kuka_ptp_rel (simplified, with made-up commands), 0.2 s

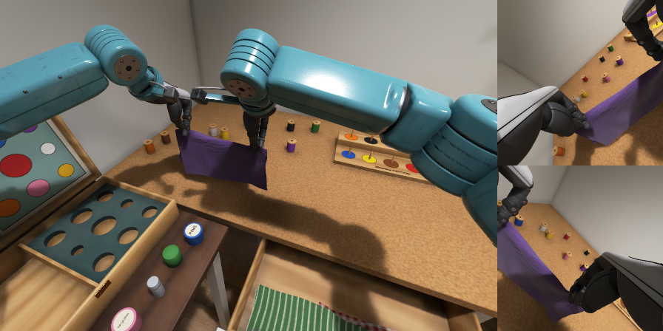R joints 106 8 -80 80 54 -99 83, 617 -19 976, 0 0 -100, 95 -30 0, 0, tips 15 33 124, 21 44 123, 6 43 123. L joints 106 34 -79 82 71 -70 32, 668 160 975, 1 0 -100, -96 29 -1, 0, tips 11 -57 119, 21 -42 122, 4 -69 123. Torso joints 197. Base. Head 0 40. Camera 201 0 1259, 76 0 -64, 0 -100 0

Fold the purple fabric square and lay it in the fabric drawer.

R: PTP_REL {A1 -0.04, A2 0.56, A3 0.11, A4 0.87, A5 -0.12, A6 0.22, A7 -0.19}
L: PTP_REL {A1 0.27, A2 -0.02, A3 -0.38, A4 0.10, A5 0.10, A6 -0.02, A7 0.47}
